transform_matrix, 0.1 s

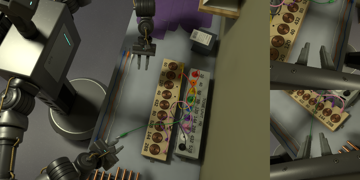R 478 -301 212, 38 55 -74, 82 -57 0, 22. L 484 104 171, 10 -60 -80, -99 -12 -3, 26. Base. Camera 571 -389 1138, -9 35 -93, 97 26 0
right matrix: 0.426 0.820 0.382 0.478 0.611 -0.572 0.548 -0.301 0.667 0.000 -0.745 0.212; gripper: 0.022
left matrix: 0.075 -0.992 0.100 0.484 -0.794 -0.120 -0.596 0.104 0.603 -0.035 -0.797 0.171; gripper: 0.026
base: 0.000 0.000 0.000

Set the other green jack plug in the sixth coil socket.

right matrix: 0.425 0.822 0.379 0.479 0.614 -0.570 0.546 -0.301 0.665 0.001 -0.747 0.212
left matrix: -0.059 -0.998 0.004 0.487 -0.812 0.046 -0.582 0.040 0.581 -0.037 -0.813 0.157
base: 0.000 0.000 -0.001
